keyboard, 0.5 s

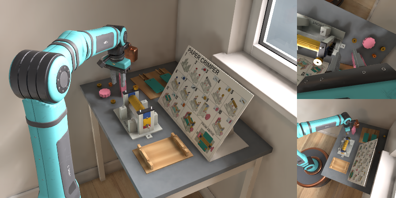R -135 774 1163, 1 100 0, -87 1 50, 37. Camera 903, 0 60 80, 100 0 0

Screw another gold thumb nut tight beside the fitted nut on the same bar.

> a16 f23 w8 q53
